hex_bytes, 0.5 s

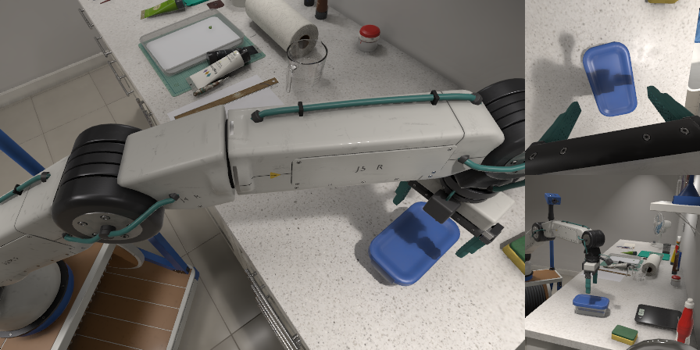R 243 484 219, 1 100 0, 61 0 -79, 110. Camera 626, -5 83 55, 100 7 0

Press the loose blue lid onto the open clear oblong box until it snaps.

8008016B4800800800000
